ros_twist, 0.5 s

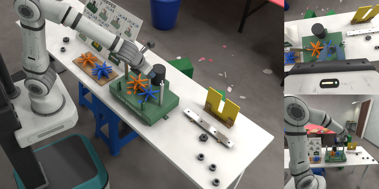R 481 -236 256, 53 10 -84, 19 -98 1, 26. Base. Camera -46 -1087 1252, 33 57 -75, 87 -49 1

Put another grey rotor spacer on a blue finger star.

twist: {linear: {x: 0.026, y: 0.050, z: 0.006}, angular: {x: 0.00, y: 0.00, z: 0.07}}
gripper: {position: 0.017}
cmd_vel: {linear: {x: 0.000, y: 0.000}, angular: {z: 0.000}}
